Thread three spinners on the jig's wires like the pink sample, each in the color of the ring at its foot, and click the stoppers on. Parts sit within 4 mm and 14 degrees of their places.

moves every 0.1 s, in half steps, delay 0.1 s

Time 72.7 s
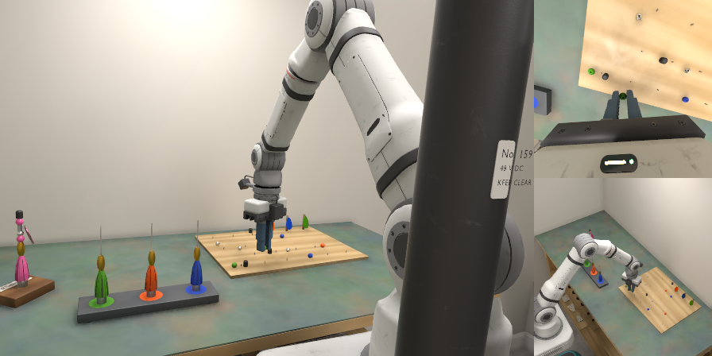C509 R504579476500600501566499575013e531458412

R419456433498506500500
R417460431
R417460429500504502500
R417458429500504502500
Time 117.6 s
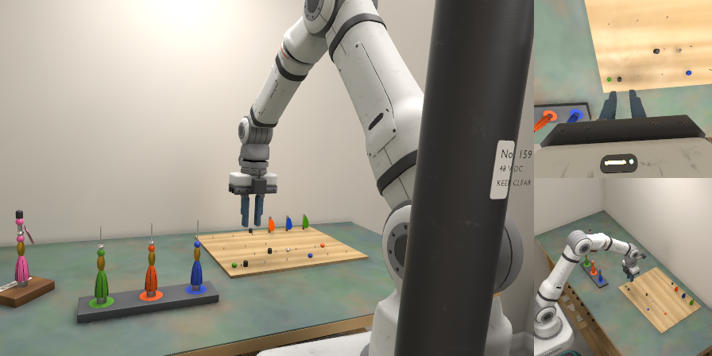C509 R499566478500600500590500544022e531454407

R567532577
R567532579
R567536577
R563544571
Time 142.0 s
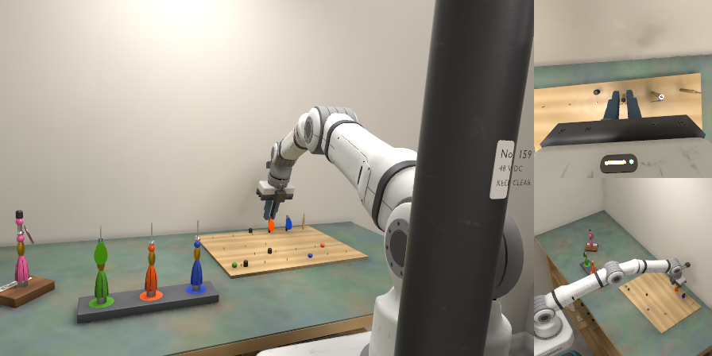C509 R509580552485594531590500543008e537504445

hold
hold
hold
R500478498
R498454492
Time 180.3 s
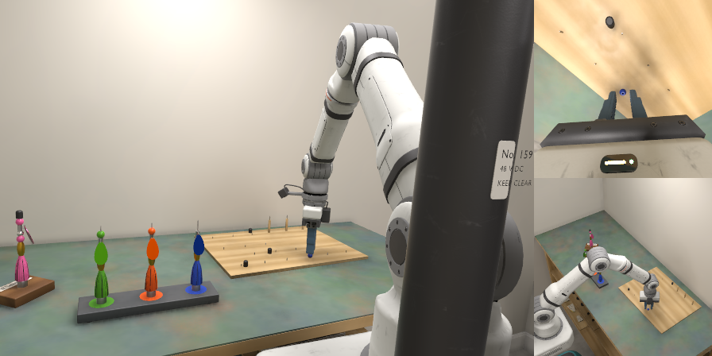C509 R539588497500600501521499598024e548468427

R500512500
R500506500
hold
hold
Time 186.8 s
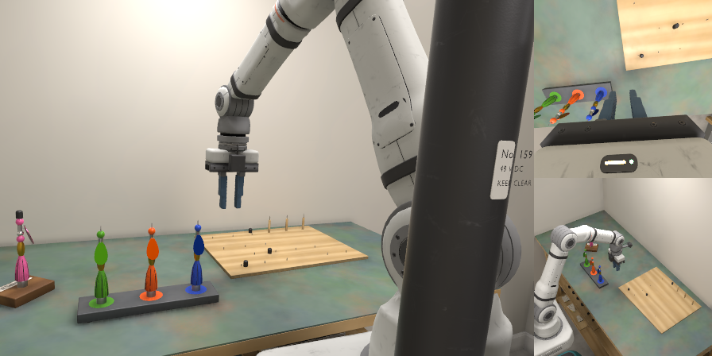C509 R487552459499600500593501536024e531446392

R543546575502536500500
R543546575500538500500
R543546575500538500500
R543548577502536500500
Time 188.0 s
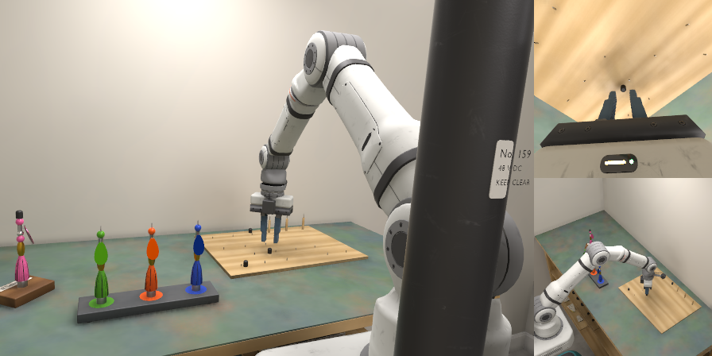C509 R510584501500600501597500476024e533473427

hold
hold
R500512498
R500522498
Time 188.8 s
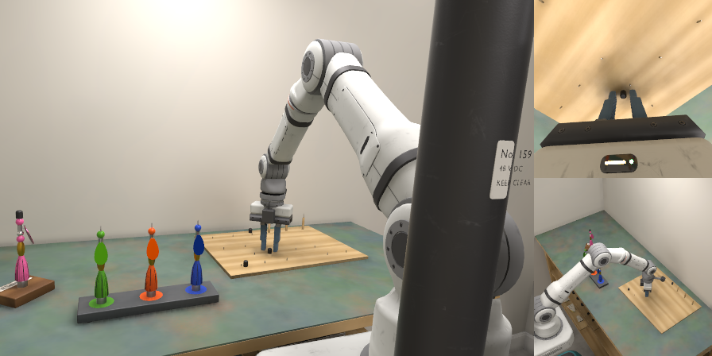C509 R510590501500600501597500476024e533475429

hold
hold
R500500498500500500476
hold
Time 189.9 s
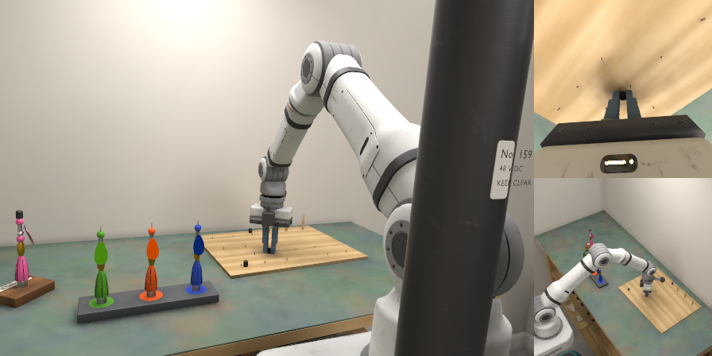C509 R510591501500600501597500476011e533476430

R490456486
R470442464500498500500
R449442443500496500500
R435450429500492500500
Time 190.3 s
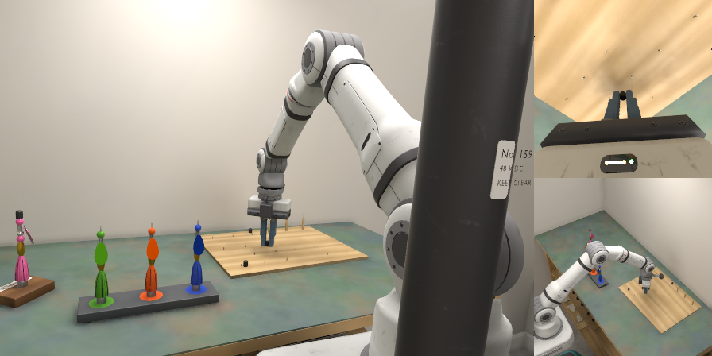C509 R507584497500600501597500476011e532471425

R429460423498490500500
R429464421498490500500
R427464419498490500500
R429464419500488500500
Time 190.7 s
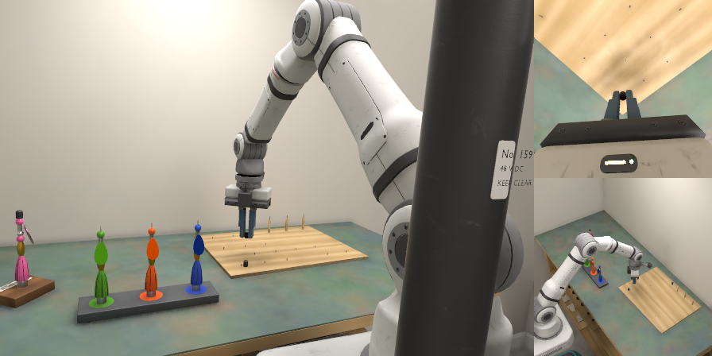C509 R493575482500600501598500483011e526461414

R429464421500488500500
R429464421500488502500
R427464419498488502500
R427464419498488500500
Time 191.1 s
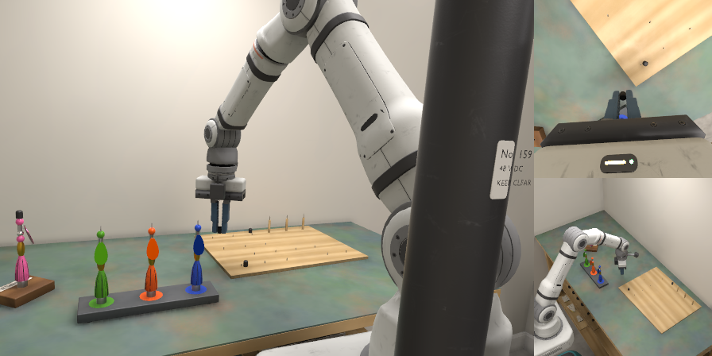C509 R477567465500600502600500491011e521455402

R427464421500488500500
R429466421500490500500
R429464421498490500500
R429464421498488500500
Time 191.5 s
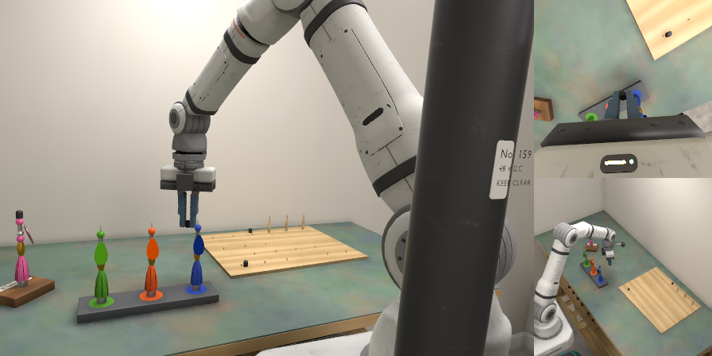C509 R461559448500600502600500499011e517451392

R429464421500488500500
R427464421500490500500
R427466421500490500500
R429470423498492500500
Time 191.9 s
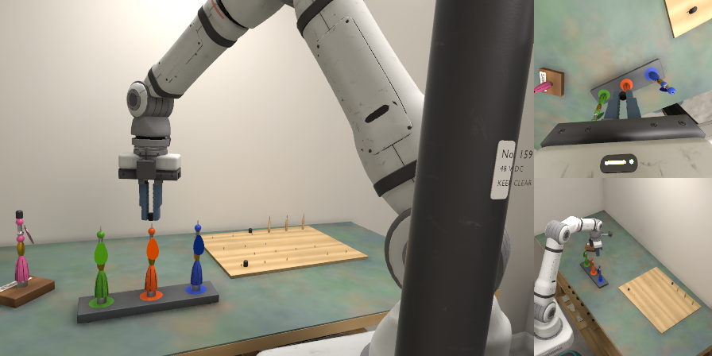C509 R446552431500600502600500508011e512449383

R435474427
R451494445500498502500
R470512466
R488514486
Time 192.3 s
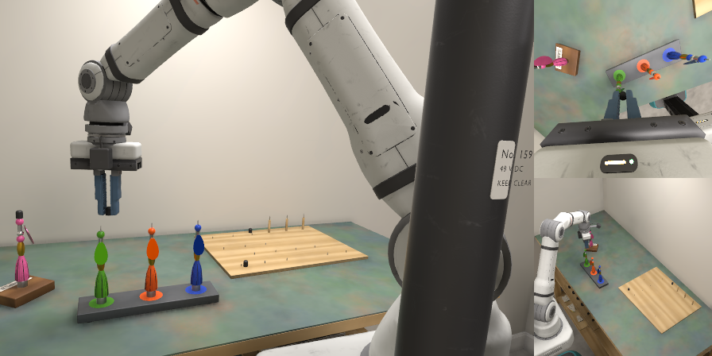C509 R432547416500600501599500511011e507450377

R496506496
hold
hold
R502506500
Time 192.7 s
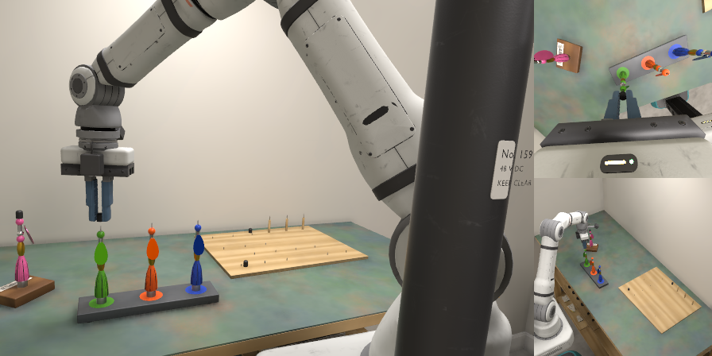C509 R430549414500600501599500512011e506451376

R502512500
R500516500
R500514500
R500512500
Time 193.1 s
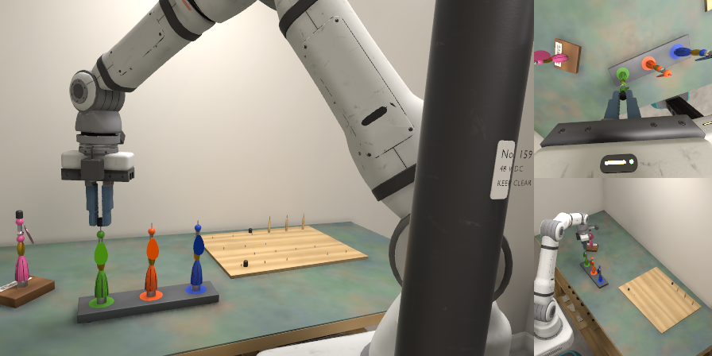C509 R430552414500600501599500512011e505451377

R500508500
R500504500
hold
hold
R500508500
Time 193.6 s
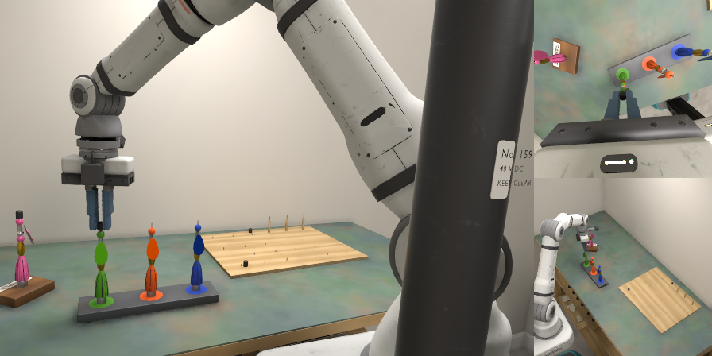C509 R430553414500600501599500512011e505452377

R500516500
R500522500
R500526500
hold
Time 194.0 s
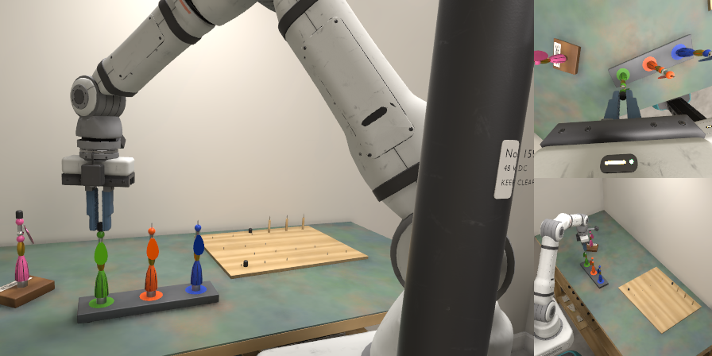C509 R430553414499600502599501512011e504452377

hold
R500516500
R500508500
R500506500
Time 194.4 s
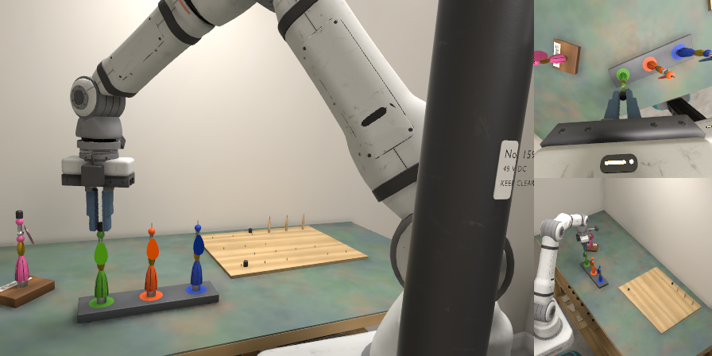C509 R430554414499600502599501512011e504452377

hold
hold
R500500500
R500494500
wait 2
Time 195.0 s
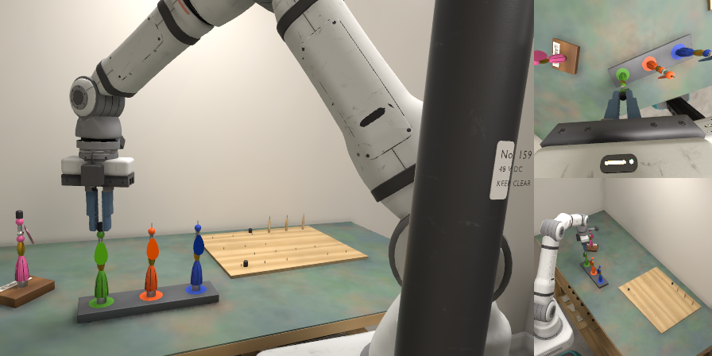C509 R430554414500600501599500512011e505452377

R500496500500500500511
R500498500
hold
hold
hold
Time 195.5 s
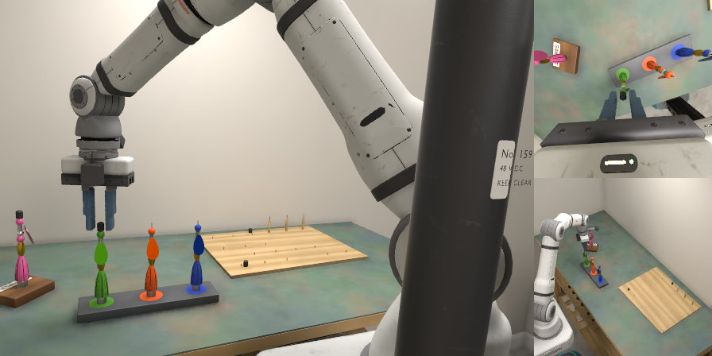C509 R430553414500600501599500512022e505452377

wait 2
R502480500
R506460504
R528460526500494500500
R553478549500486500500
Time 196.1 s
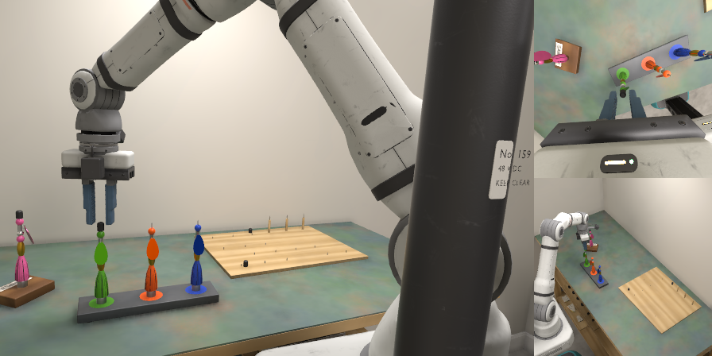C509 R431549415500600501599500512022e506451377

R559498557500474498500
R553512551500466498500
R547520545500464500500
R545522543500464500500
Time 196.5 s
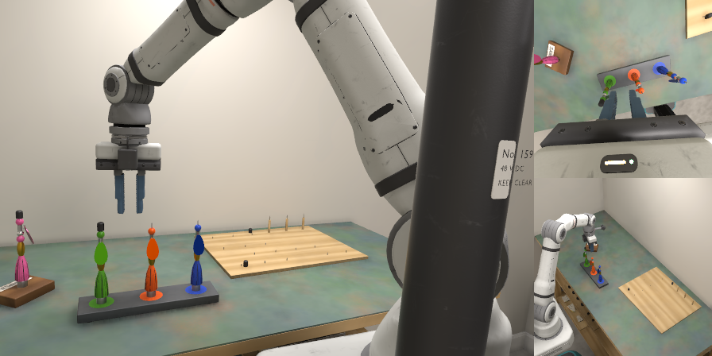C509 R442548425500600501596500529022e512448380

R545520541500462500500
R543522539500462500500
R545520541500464500500
R545520541500464500500
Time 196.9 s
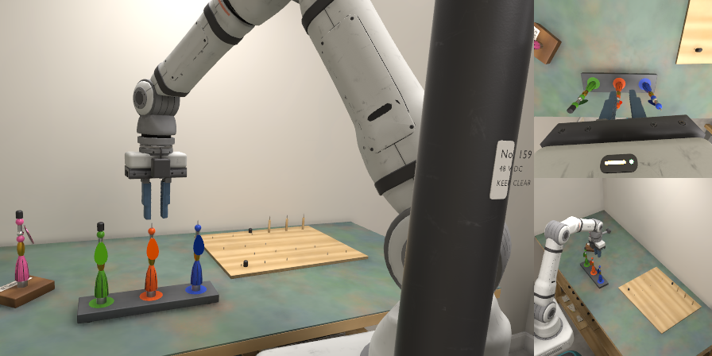C509 R451552434499600501584500554022e516448384

R545520541500462498500
R543520541502462498500
R543520541500464500500
R545520541500464500500
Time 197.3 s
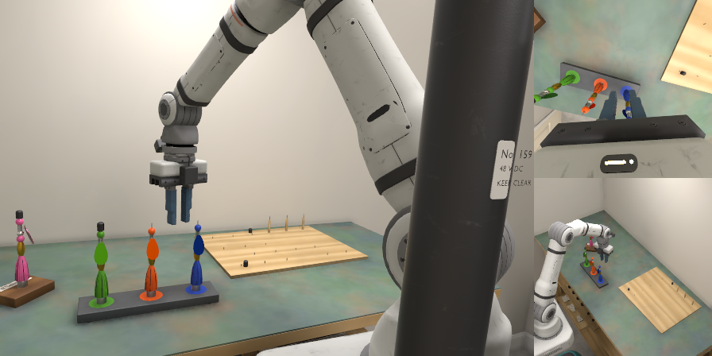C509 R461557443500600501567499575022e518448388

R545520541500462500500
R543520541500462500500
R543520541500464500500
R543520541502464500500
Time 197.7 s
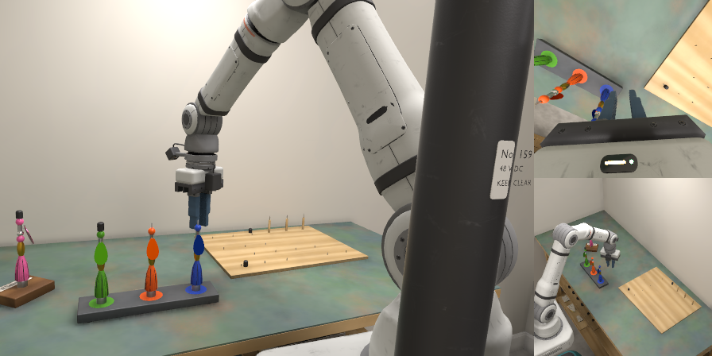C509 R470561452499600501544500590022e521450393

R545520541502464500500
R545520541500462500500
R543522541500462500500
R543524541500464498500
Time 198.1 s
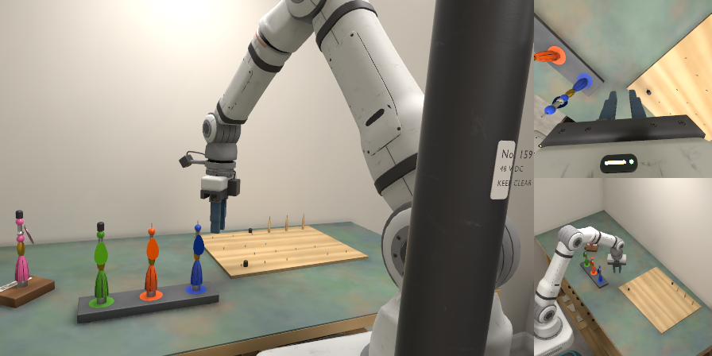C509 R480566461499600501518499598022e523452399

R545526541500464498500
R545534541500464500500
R545552541500472500500
R541566539500480500500
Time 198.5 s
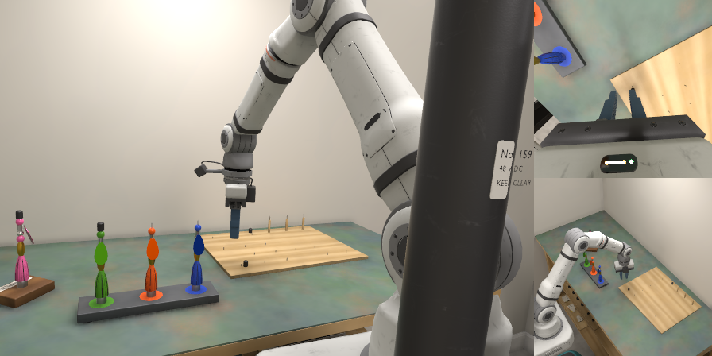C509 R489572469499600500491500600022e526455406

R528562528
R512548512502496500500
R504526502
hold
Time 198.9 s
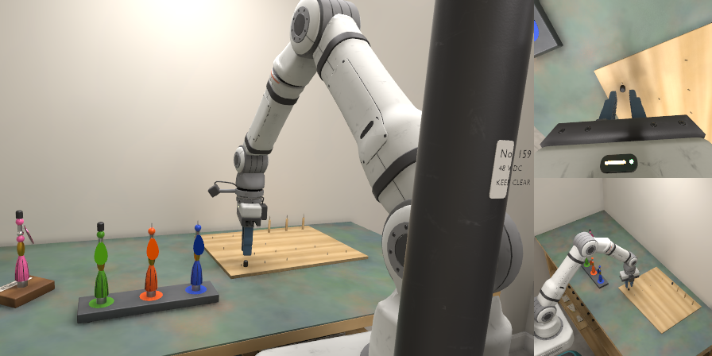C509 R495584475499600500482500598022e526462414

R500500500
hold
hold
hold
R500510500
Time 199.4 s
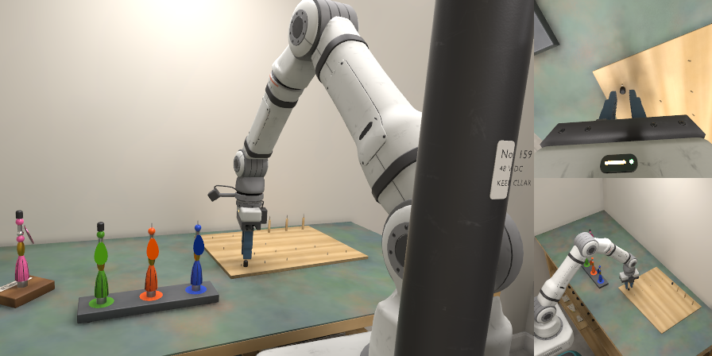C509 R495585475500600501481499598022e526462415

R500522500
R500526500
R500520498
R500512498
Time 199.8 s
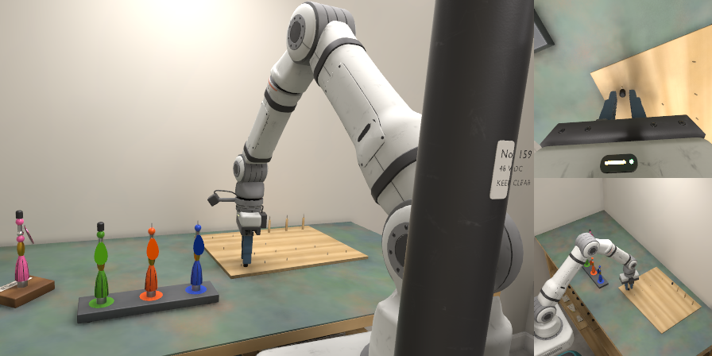C509 R495589475500600501481499598022e525464416

R500508500
hold
hold
R500500500500500500478
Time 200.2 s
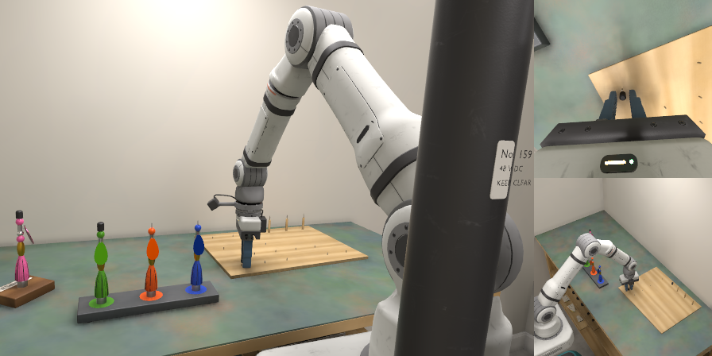C509 R495591475500600501481499598022e524465417

hold
hold
hold
hold
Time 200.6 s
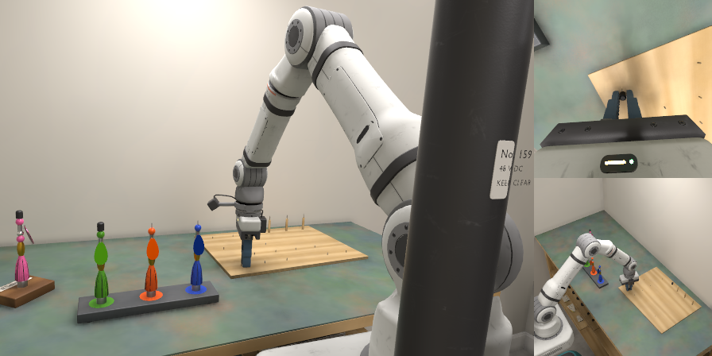C509 R495591475500600501481499598012e524465417

hold
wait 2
R498478494
R492454488500504500500
R478438472500514500500
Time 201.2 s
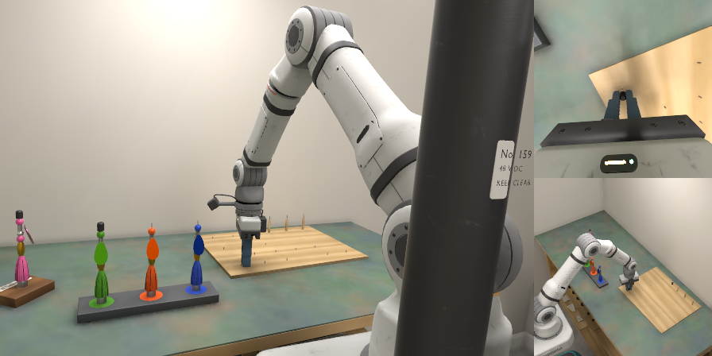C509 R495590475500600501481499598011e525464417

R463436455500524500500
R455442447500532500500
R453452445500536500500
R455458445498538500500
